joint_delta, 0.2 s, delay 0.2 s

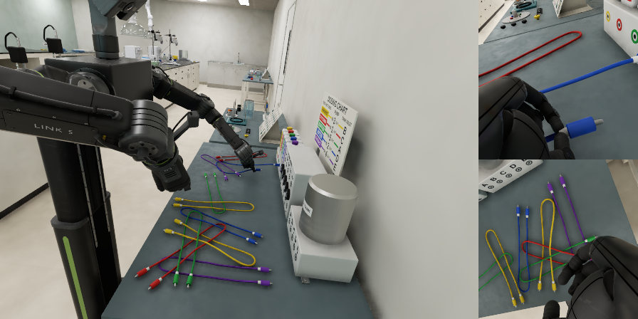R joints 26 110 -34 129 138 -57 73, 328 -253 364, -24 92 -32, 43 -19 -88, 11, tips 14 23 91, 15 56 92, 5 37 62, -8 34 55, -18 33 50. L joints 54 49 -92 74 27 -74 163, 536 442 32, 44 10 -89, 22 -98 0, 0, tips 15 -31 90, 17 -45 91, 5 -37 53, -8 -35 47, -18 -35 43. Torso joints 877. Base. Camera 470 -755 628, -1 91 -41, 99 6 9

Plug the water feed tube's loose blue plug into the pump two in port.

R501501502500501498501500t500500500i500499500m500500500r499500500l500500501 L512512498522507488496500t501488494i502511493m500500500r499499499l500499499 T499 B500500500
